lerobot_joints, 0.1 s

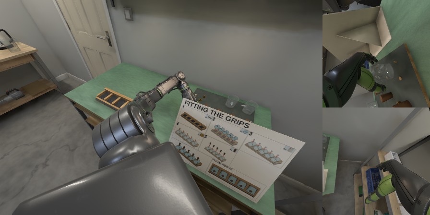R joints 123 40 -80 88 -93 97 -132, 506 -189 505, 0 0 -100, 100 0 0, 96, tips 15 -12 123, 21 106 124, 4 106 125, -13 107 122, -28 104 102. L joints 24 51 -1 58 100 -101 -152, 454 449 70, 58 -34 -74, 50 87 0, 80, tips 15 1 124, 24 -94 125, 6 -94 126, -10 -40 66, -22 -39 60. Torso joints 445. Base. Head 66 46. Camera 56 75 615, 28 63 -72, 91 -41 0
{"right_j1.pos": 123.2, "right_j2.pos": 39.9, "right_j3.pos": -80.3, "right_j4.pos": 87.9, "right_j5.pos": -93.2, "right_j6.pos": 97.2, "right_j7.pos": -132.3, "right_grip.pos": 100, "right_thumb_x.pos": 14.9, "right_thumb_y.pos": -12.0, "right_thumb_z.pos": 123.1, "right_index_x.pos": 21.1, "right_index_y.pos": 105.6, "right_index_z.pos": 124.2, "right_middle_x.pos": 3.9, "right_middle_y.pos": 106.3, "right_middle_z.pos": 125.3, "right_ring_x.pos": -12.6, "right_ring_y.pos": 106.7, "right_ring_z.pos": 121.6, "right_little_x.pos": -28.2, "right_little_y.pos": 104.4, "right_little_z.pos": 102.2, "left_j1.pos": 23.9, "left_j2.pos": 51.2, "left_j3.pos": -0.8, "left_j4.pos": 58.0, "left_j5.pos": 99.6, "left_j6.pos": -101.0, "left_j7.pos": -152.4, "left_grip.pos": 84, "left_thumb_x.pos": 15.3, "left_thumb_y.pos": 1.1, "left_thumb_z.pos": 124.4, "left_index_x.pos": 24.2, "left_index_y.pos": -94.0, "left_index_z.pos": 125.2, "left_middle_x.pos": 6.2, "left_middle_y.pos": -94.1, "left_middle_z.pos": 125.5, "left_ring_x.pos": -9.9, "left_ring_y.pos": -40.4, "left_ring_z.pos": 66.1, "left_little_x.pos": -21.6, "left_little_y.pos": -38.6, "left_little_z.pos": 59.7, "t1.pos": 444.7, "forward.pos": 0.0, "left.pos": 0.0, "turn_left.pos": 0.0, "pan.pos": 66.0, "tilt.pos": 46.0}

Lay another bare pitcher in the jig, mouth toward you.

{"right_j1.pos": 123.2, "right_j2.pos": 39.9, "right_j3.pos": -80.3, "right_j4.pos": 88.0, "right_j5.pos": -93.1, "right_j6.pos": 97.2, "right_j7.pos": -132.3, "right_grip.pos": 100, "right_thumb_x.pos": 14.9, "right_thumb_y.pos": -12.0, "right_thumb_z.pos": 123.1, "right_index_x.pos": 21.1, "right_index_y.pos": 105.6, "right_index_z.pos": 124.3, "right_middle_x.pos": 3.9, "right_middle_y.pos": 106.3, "right_middle_z.pos": 125.3, "right_ring_x.pos": -12.6, "right_ring_y.pos": 106.7, "right_ring_z.pos": 121.6, "right_little_x.pos": -28.2, "right_little_y.pos": 104.3, "right_little_z.pos": 102.2, "left_j1.pos": 24.0, "left_j2.pos": 51.0, "left_j3.pos": -0.9, "left_j4.pos": 57.3, "left_j5.pos": 99.3, "left_j6.pos": -100.9, "left_j7.pos": -153.1, "left_grip.pos": 83, "left_thumb_x.pos": 15.4, "left_thumb_y.pos": 1.0, "left_thumb_z.pos": 124.5, "left_index_x.pos": 24.1, "left_index_y.pos": -94.2, "left_index_z.pos": 125.2, "left_middle_x.pos": 6.1, "left_middle_y.pos": -94.3, "left_middle_z.pos": 125.5, "left_ring_x.pos": -9.9, "left_ring_y.pos": -40.7, "left_ring_z.pos": 65.7, "left_little_x.pos": -21.4, "left_little_y.pos": -38.6, "left_little_z.pos": 59.8, "t1.pos": 444.7, "forward.pos": -0.1, "left.pos": 0.2, "turn_left.pos": 0.0, "pan.pos": 65.9, "tilt.pos": 46.0}
